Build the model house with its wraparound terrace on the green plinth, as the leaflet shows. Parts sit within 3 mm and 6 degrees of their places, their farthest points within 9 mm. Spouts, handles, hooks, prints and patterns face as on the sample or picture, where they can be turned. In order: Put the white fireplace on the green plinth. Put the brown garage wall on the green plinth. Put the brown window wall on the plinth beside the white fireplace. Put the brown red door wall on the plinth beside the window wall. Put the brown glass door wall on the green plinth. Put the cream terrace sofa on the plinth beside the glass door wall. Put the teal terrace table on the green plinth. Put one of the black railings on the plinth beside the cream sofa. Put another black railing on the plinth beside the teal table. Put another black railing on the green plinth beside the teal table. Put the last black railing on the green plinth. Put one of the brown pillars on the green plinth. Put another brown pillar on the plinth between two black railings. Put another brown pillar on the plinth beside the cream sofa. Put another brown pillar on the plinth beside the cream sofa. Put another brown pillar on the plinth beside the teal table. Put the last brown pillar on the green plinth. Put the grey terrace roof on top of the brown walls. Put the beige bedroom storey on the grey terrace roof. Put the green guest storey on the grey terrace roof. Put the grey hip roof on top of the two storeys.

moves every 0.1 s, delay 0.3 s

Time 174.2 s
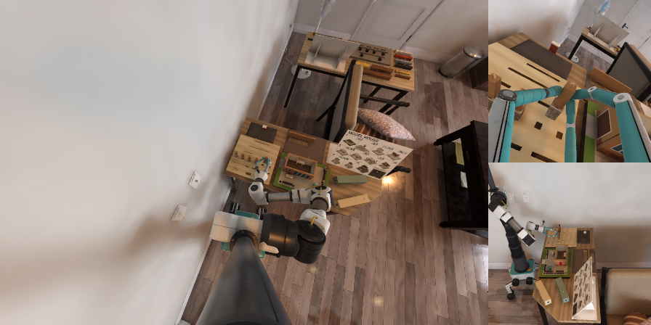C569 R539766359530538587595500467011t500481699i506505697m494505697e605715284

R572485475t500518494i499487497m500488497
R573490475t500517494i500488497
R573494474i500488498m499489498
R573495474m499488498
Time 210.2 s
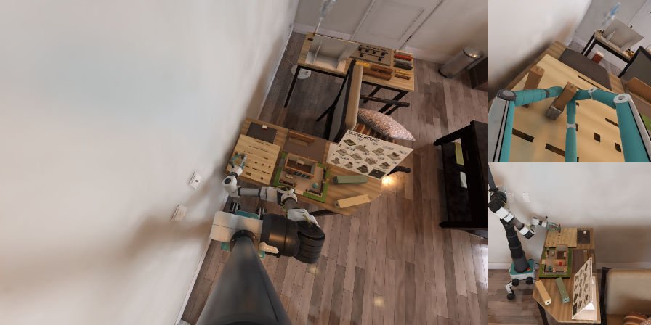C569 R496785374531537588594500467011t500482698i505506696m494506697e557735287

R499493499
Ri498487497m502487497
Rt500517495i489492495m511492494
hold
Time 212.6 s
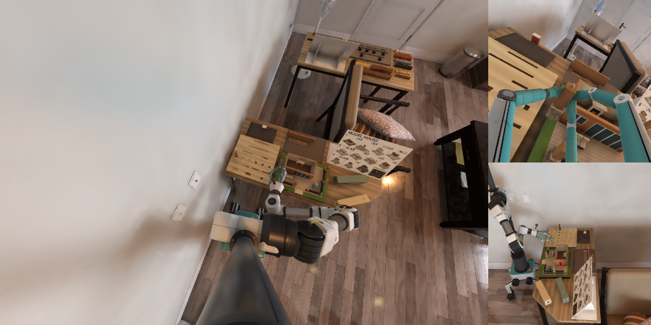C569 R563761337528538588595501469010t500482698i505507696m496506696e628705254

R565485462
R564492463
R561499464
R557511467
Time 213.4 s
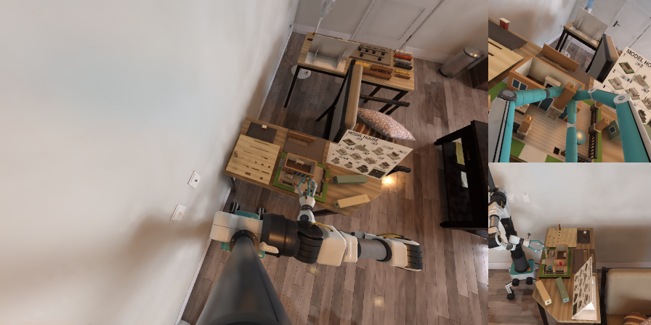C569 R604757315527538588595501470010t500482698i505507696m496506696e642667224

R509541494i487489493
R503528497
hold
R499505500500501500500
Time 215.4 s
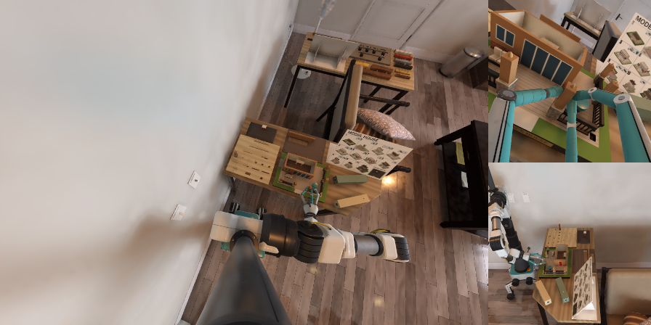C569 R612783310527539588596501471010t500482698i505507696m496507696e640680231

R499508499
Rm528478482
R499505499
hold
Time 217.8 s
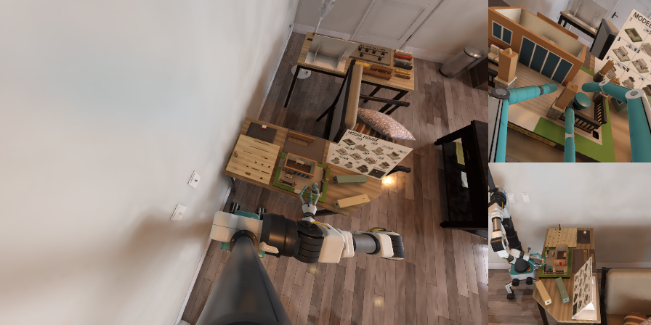C569 R612784309529538588594502467046t500470699i525515699m475514699e638683232

R487458492
R479450502t500502500i499499500m501500500
R465451515500499500500t500504499i495497499m504497499
R451459524t500501500i499499500m501499500
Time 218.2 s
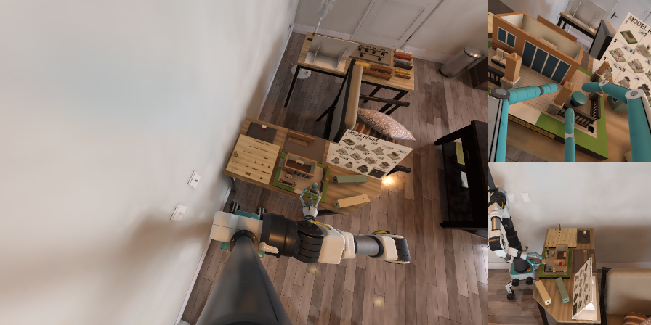C569 R610778305529539587594502467046t500470699i525515699m475514699e640678229

R440472532501498499500m499500501e496525521
R433484535501498499500
R431494536501498499500
R429500536500498500500
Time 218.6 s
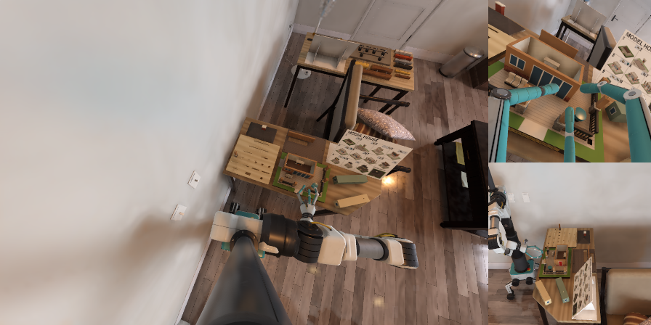C569 R596764312529539588595502468042t500472699i523514699m476514699e640677229

R429504536500498500500
R429506536500498500500e467558545
R429507536500498499500e462556546
R429507536500498499500e458552546
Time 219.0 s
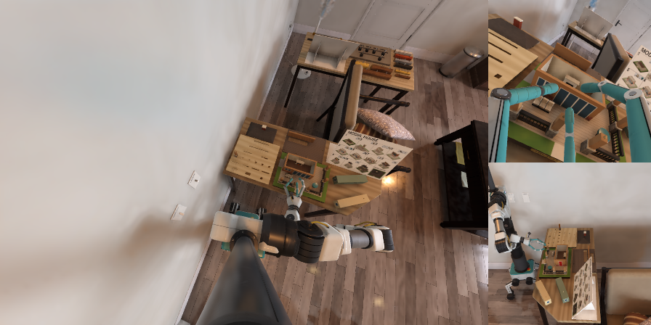C569 R574764323527538588595501470043t500472699i523514699m475514700e634695242

R429507536500498499500e454548544
R429507535500498500500e451543542
R429507535500498500500e448539540
R430507535500498500500e446535539
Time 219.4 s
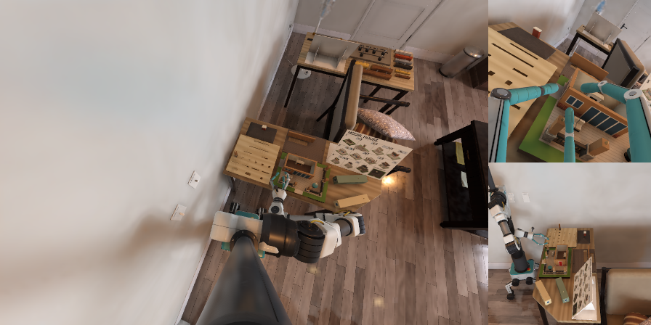C569 R556766333526538589596501472043t500472699i524514699m475514700e621713256

R430507536500498500500
R430507536500497500500
R429507536
R429507535500497500500
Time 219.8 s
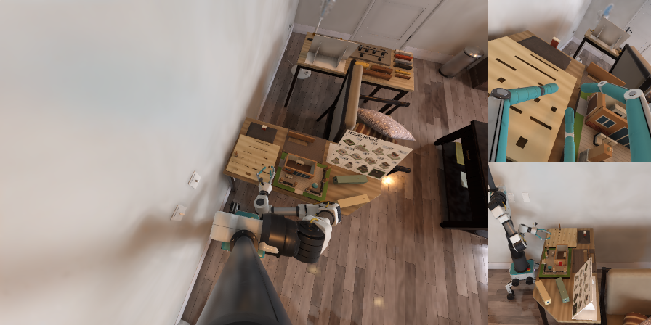C569 R535769344524538589596501474043t500472699i524514699m475514700e603725268

R430507535
R431508535500498500500
R433510534500498500500
R435511533500498500500
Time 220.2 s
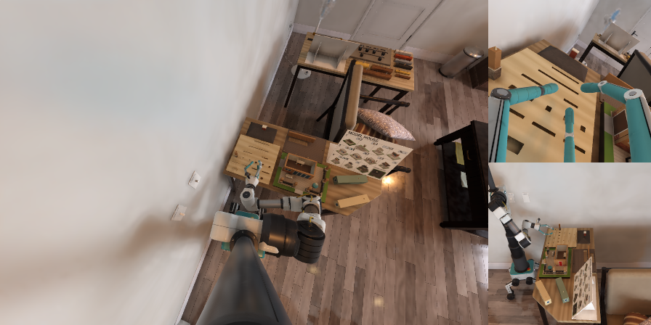C569 R511772356522537590597500476043t500472699i524514699m475514700e585732278

R439515530500498500500
R443519528500498500500
R455523522
R467525516
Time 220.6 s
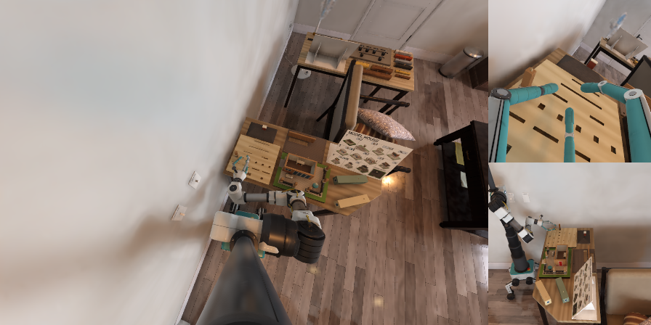C569 R494775365521537590597500477043t500472699i524514699m475514700e565735285

R481519509
hold
hold
R498500499500499500500
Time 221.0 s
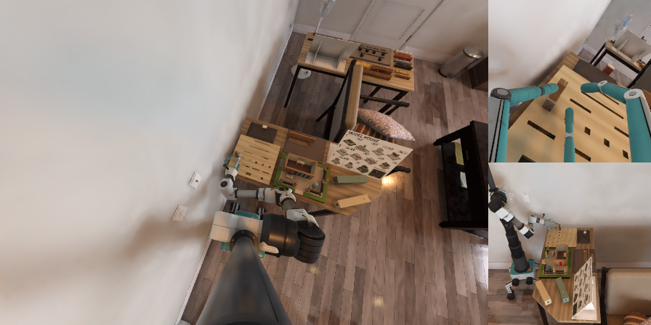C569 R482782371521537591598500478043t500472699i524514699m475514700e553736286

hold
R499499499
R499500501
R501503507
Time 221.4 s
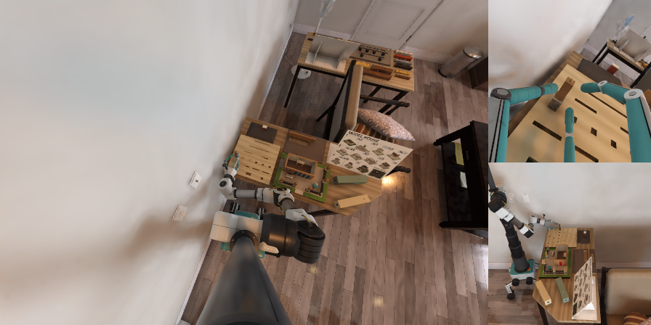C569 R481783371520537591598500479043t500472699i524514699m475514700e552736286

R502506514
R503508519
R503509521
R502506515499500500500
R501503509
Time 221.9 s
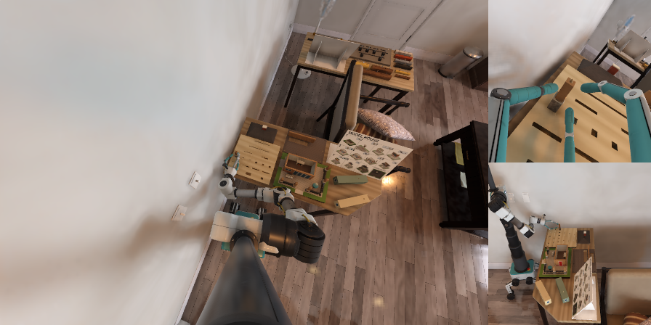C569 R482785374520537591598500479043t500472699i524514699m475514700e552735288

hold
Rt500503500i498499500m503499500
Rt500508500i493496500m508496500
R498499499t500501500i498499500m502499500
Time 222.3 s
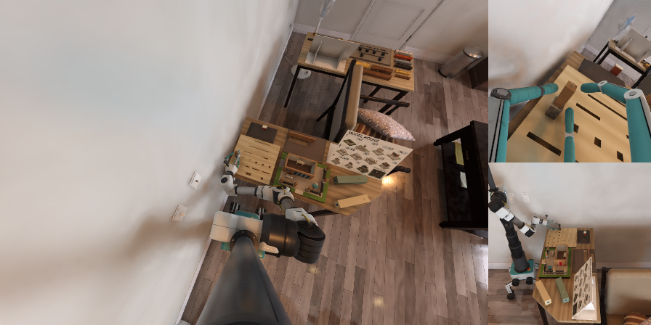C569 R483787379520538591598500479043t500472699i524514699m475514700e551734289

Rt500507498i491495498m509495497
Rt500504500i497498500m504498500
Ri497498501
Rt500499501i500500501m499500501
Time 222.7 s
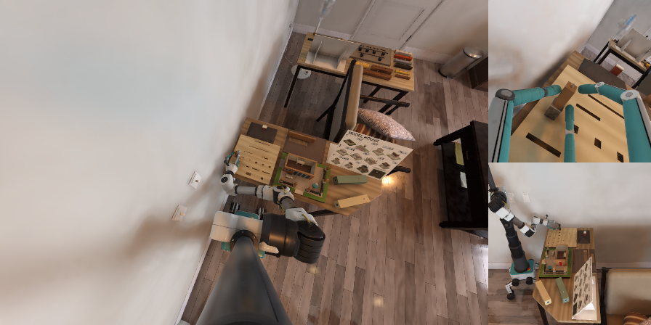C569 R483787379520538590598500479033t500477699i519511699m480511700e551734289

Rt500505498i492495497m507495497
Rt500512496i484491494m515491494
Rt500517494i481488492m519489492
Rt500517495i488489495m513490495
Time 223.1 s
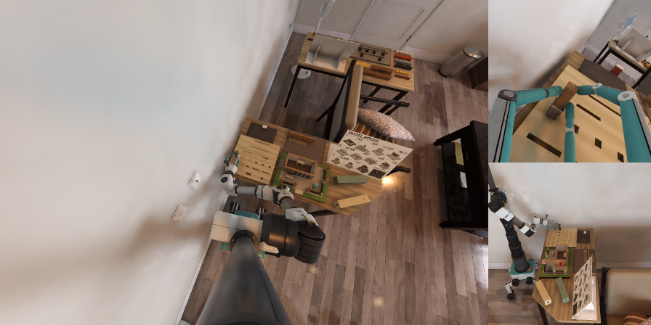C569 R483787379520538590598500479024t500480699i515509699m485509699e551734289

Rt500519494i494489497m507489497
R499498500t500517495i494488497
R499493500t500516495i494487496m506487496
R499487500
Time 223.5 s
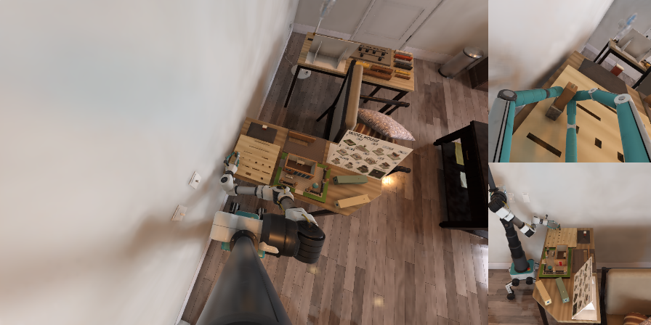C569 R483787379520538590598500479011t500482698i505507696m495507696e551734289

R499478499i496487496m505487496
R499472499
R499476499i497487497m504487497
hold
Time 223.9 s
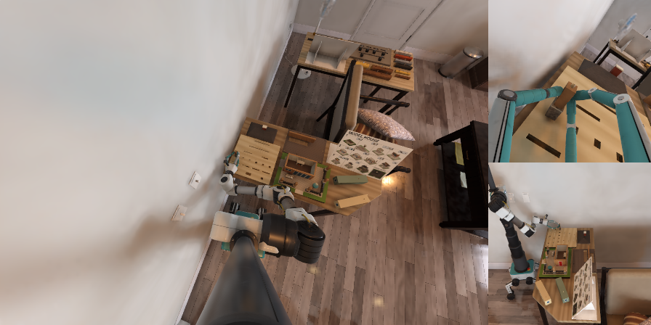C569 R483785379520538590598500479011t500482699i505507697m494506697e552734289

Ri498487497m502487497
hold
Ri500487497m500487497
Rt500516495i501488498
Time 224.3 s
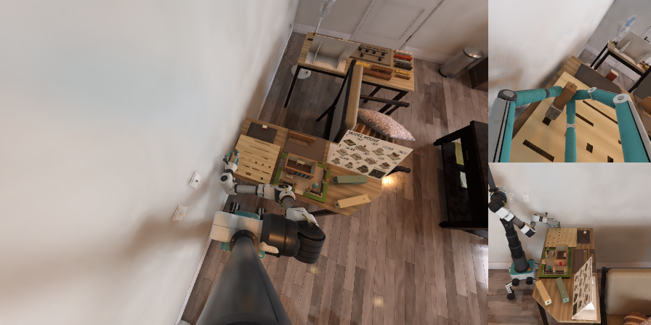C569 R482778379520538590598500479011t500481699i505506697m494506697e553733290

R501498498
R508497494
R519495489t500519494i500487497e523499499
R535492481
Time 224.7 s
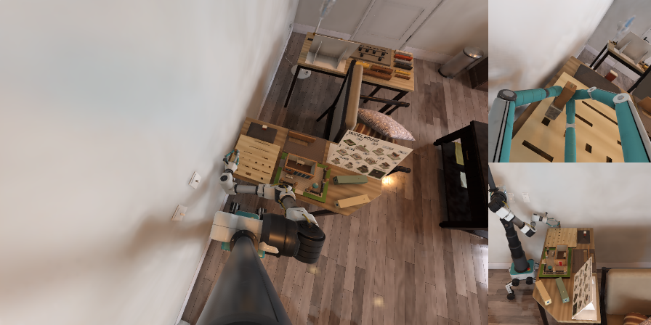C569 R483778379520538590598500479011t500481699i506505697m494505697e553733290

R548489475
R559487469
R563486467501501500500m501486497
R565486466
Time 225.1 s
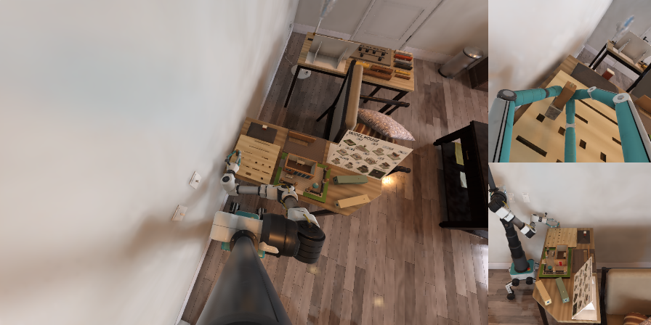C569 R489777375520538590598500479011t500481699i506505697m494505697e563733289

R565486466
R564486466500502499500
R564486466
R564486465
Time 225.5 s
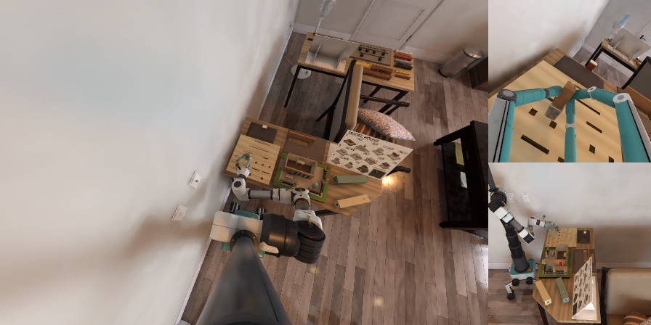C569 R511772365520538591598500479011t500481699i506505697m494505697e583731282

R565486465
R565486466500501500500
R565485466t500520493e559463463
R564485466500501500500e557459461
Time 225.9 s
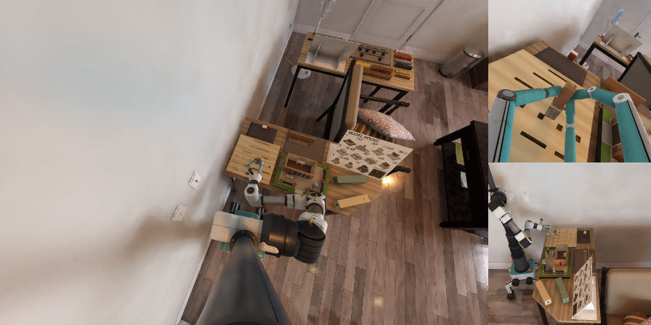C569 R528769356521538590597500478011t500481699i506505697m494505697e602725273

R564485466e554454459
R564485466501502500500e551451455
R565486466t500521493i499486497e547447453
R565486466
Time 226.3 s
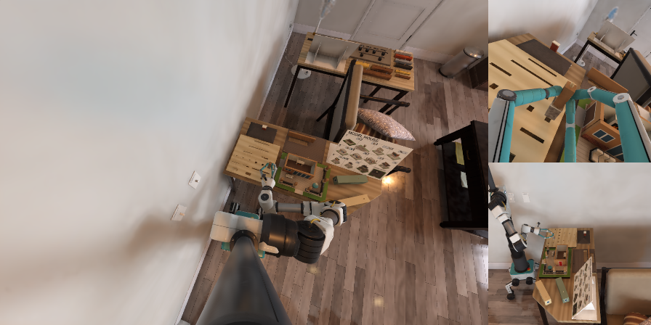C569 R549765346521538590597500477011t500481699i506505697m494505697e619713262

R565486466
R564486465500501500500
R564485465
R564485465
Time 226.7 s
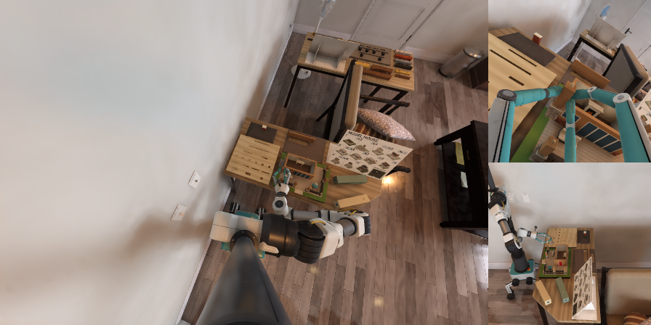C569 R569761336522538590597500476011t500481699i506505697m494505697e633697247

R564485466500501499500
R564486466
R564486466
R564489466500501500500
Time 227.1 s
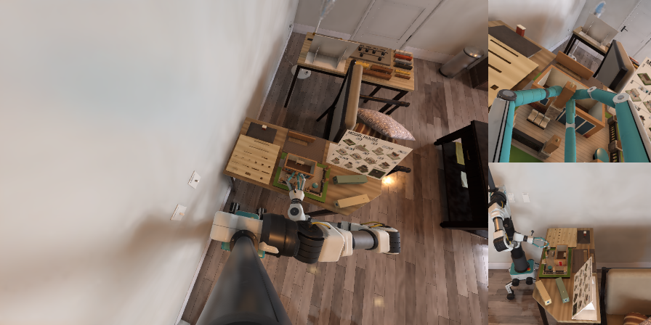C569 R589757326523538590597501475011t500481699i506505697m494505697e641677232

R564492466
R562499467
R559506469500501500500
R553518472
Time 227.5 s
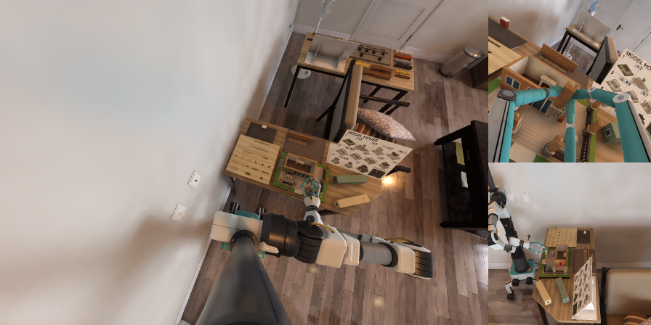C569 R609754316524538589597500474011t500481699i506505697m494505697e642657219

R546528476
R536538481499501500500
R526544486
R515544492
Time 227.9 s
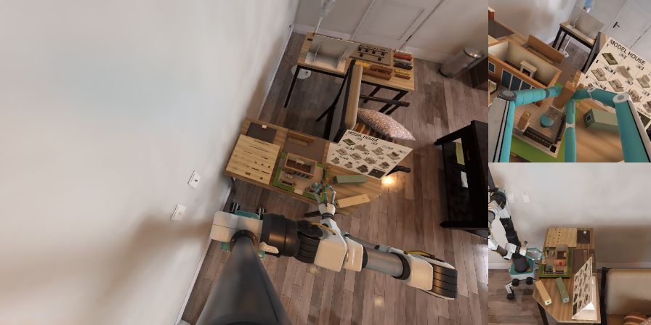C569 R627756307524538589596501474011t500481699i506505697m494505697e641650215

R507539495
R502526498
R500514499
hold
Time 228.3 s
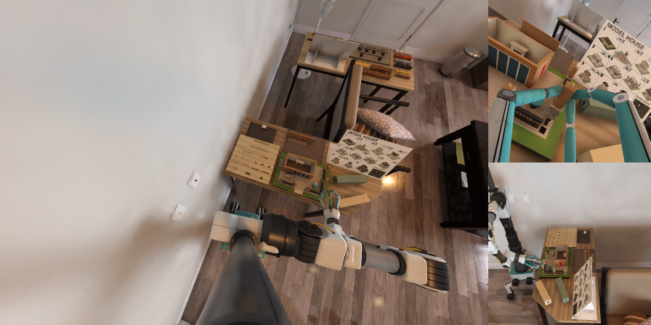C569 R635769302524538589596501473011t500481699i506505697m494505697e641659219

hold
hold
hold
R499503500
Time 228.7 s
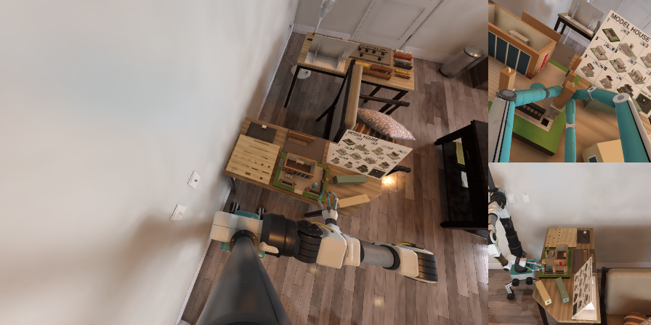C569 R636775302525538589596501473011t500481699i506505697m494505697e641662221

R499508499500499499500
R499515499
R499520499
R499518500
R499514500
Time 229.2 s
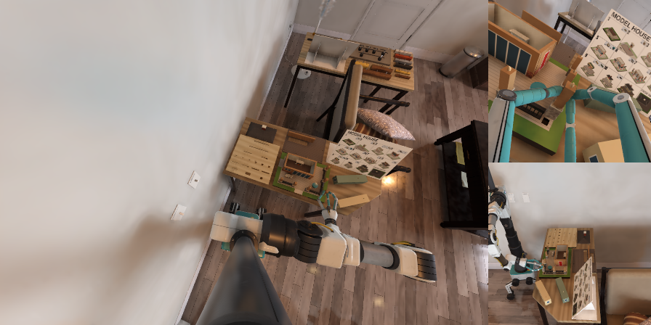C569 R636776302525538589596500473011t500481699i506505697m494505697e641664222

R499508500
R499505500
R499504500
R498504500500501500500t500530488i495484495m505484495
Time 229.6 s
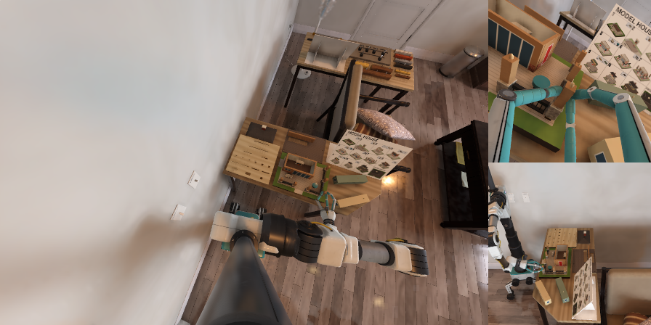C569 R636782302524538589597500474011t500481699i506505697m494505697e641669224

R498505500500504500500t500540481i483477488m517477488e499510507
R497507499500507500500t500541481i481475487m518475487e499512509
R498508499500507500500t500535485
R498508499m516473487
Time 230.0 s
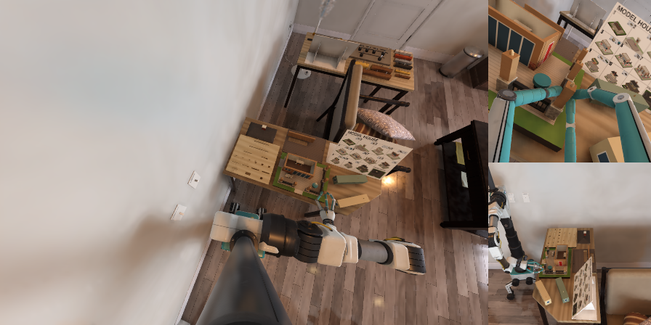C569 R636783302525538589596500473010t500482698i506506697m495505697e641670225

R499507499
hold
Rt500532487i470480481m528480482
hold
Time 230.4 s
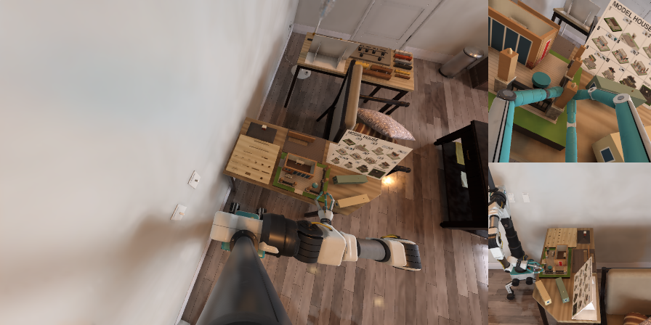C569 R636785302530537588595500467009t500483698i506506697m496506696e641673227

hold
hold
R500501499
R499499500500500500500t500524492i478483488m520484488
Rt500508498i492494497m507494497
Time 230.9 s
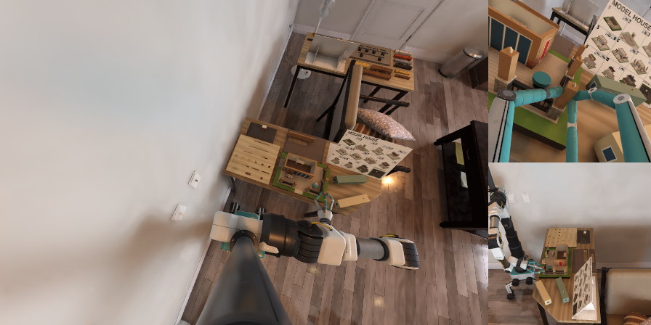C569 R637785302530537588594501467009t500483698i504507696m497507696e641674227

Rt500499500i501500500m499500500
Rt500499500i501500500m499500500
Rt500499500i501501500m499501500
Rt500499500i502501500m499501500
R499498500t500495500i507503500m493503500
Rt500487501i515506502m483506502
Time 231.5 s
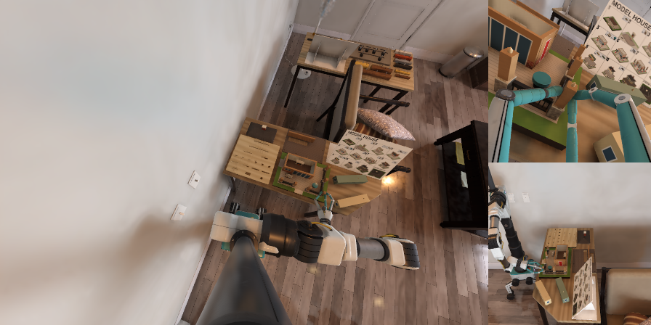C569 R636785302530537588594501467014t500480698i506508697m495508697e641674227

Rt500489501i515505502m484506502
Rt500495501m489504502
Rt500502501i505501501m495501501
hold
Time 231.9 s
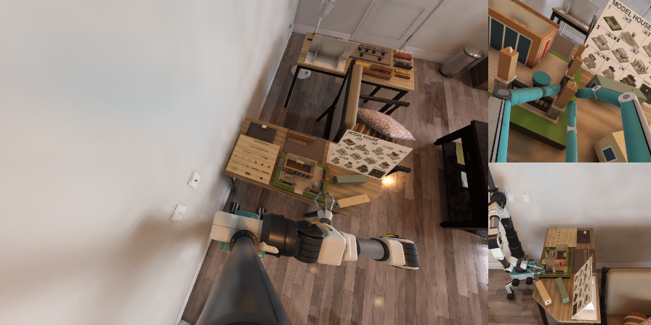C569 R636785302530537588594501467036t500470699i518512698m483512698e641673227

Rt500502500
Rm499500500
hold
hold
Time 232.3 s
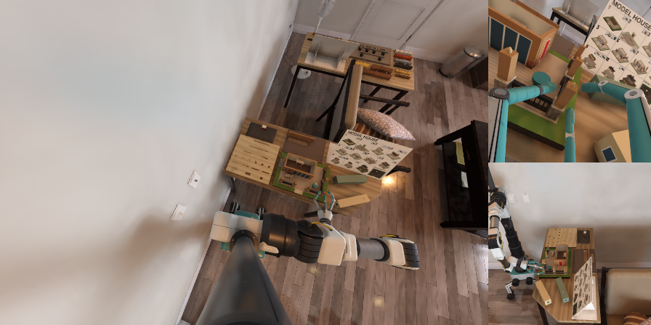C569 R636785302530537588594501467045t500471700i525514700m475514699e640673227

R497495492
R495491485
R493482481
R493475483500501501500
R493471493498502506500
R493472503496505513500t500503500i497499500m502499500
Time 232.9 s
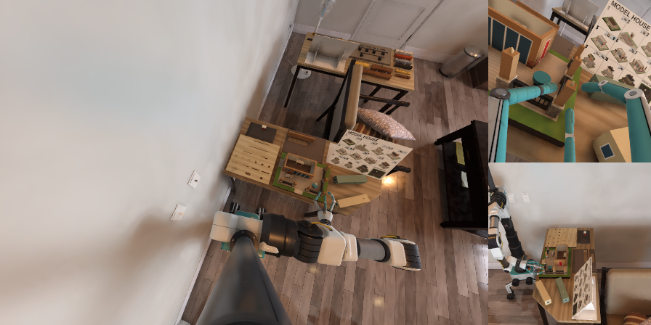C569 R635783299530537588594501467045t500471700i525514700m475515699e641671225

R492474513494508520500t500505500i495498500m504498500
R490477519492511526500t500505500i496498500
R489479523491514529500i497498499
R489481524490516530500t500508498i490494497m510494498
